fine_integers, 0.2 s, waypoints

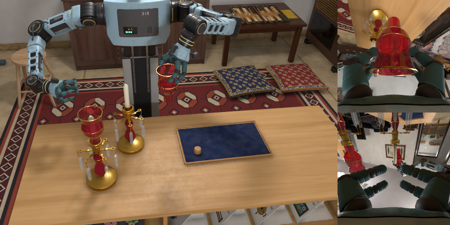R 409 -290 257, 40 92 -1, -92 40 0, 24, tips 19 -20 109, 19 20 109, -19 20 109, -19 -20 109. L 542 106 411, 21 -47 -86, 91 42 -1, 64, tips 19 40 131, 19 -41 131, -19 -47 131, -19 46 131. Base. Camera 1660 -7 1118, -78 8 -62, 10 100 1
40875,-28957,25698,-9049,13848,9007,2355,1856,-1978,10922,1857,1997,10927,-1857,1968,10891,-1857,-1987,10902,54189,10576,41102,14258,22419,-4078,6422,1856,3950,13059,1857,-4092,13113,-1857,-4713,13087,-1857,4602,13113,0,0,0

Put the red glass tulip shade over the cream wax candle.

40864,-28978,25713,-9050,13844,9008,2320,1856,-1946,10913,1857,2000,10917,-1857,1972,10882,-1857,-1939,10892,52627,4867,45502,16181,21150,-4799,4964,1847,2471,12893,1857,-2007,12899,-1857,-2730,13101,-1857,2853,13070,-10,6,3
